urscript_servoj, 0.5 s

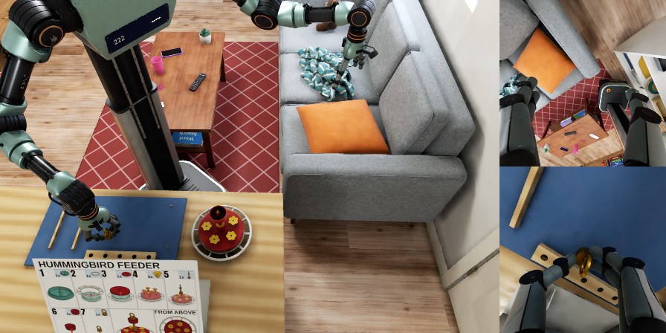R joints -20 42 100 40 -77 -73, 333 -448 59, 0 0 -100, 18 98 0, 17, tips 0 -17 144, 12 17 146, -12 17 146. L joints 45 30 58 22 -106 74, 598 485 276, 0 0 -100, 0 -100 0, 126, tips 0 75 145, 12 -74 147, -12 -74 147. Torso joints 932. Base. Camera 1045 -492 1111, -42 43 -80, 74 67 -3
servoj([-0.3484, 0.7375, 1.7400, 0.6963, -1.3408, -1.2684]) # right
rq_move(220) # right
set_thumb([0.000, -0.017, 0.144]) # right
set_index([0.012, 0.017, 0.146]) # right
set_middle([-0.012, 0.017, 0.146]) # right
servoj([0.7867, 0.5301, 1.0114, 0.3904, -1.8416, 1.2947]) # left
rq_move(0) # left
set_thumb([0.000, 0.075, 0.145]) # left
set_index([0.012, -0.074, 0.147]) # left
set_middle([-0.012, -0.074, 0.147]) # left
set_torso([0.932])
set_base([0.000, 0.000, 0.0000])

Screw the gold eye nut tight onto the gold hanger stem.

servoj([-0.0611, 0.4524, 1.8056, 0.4483, -1.7140, -1.7856]) # right
rq_move(250) # right
set_thumb([0.000, 0.004, 0.134]) # right
set_index([0.012, -0.002, 0.139]) # right
set_middle([-0.012, -0.001, 0.139]) # right
servoj([0.7854, 0.5308, 1.0142, 0.3919, -1.8426, 1.2956]) # left
set_base([0.000, 0.000, -0.0003])
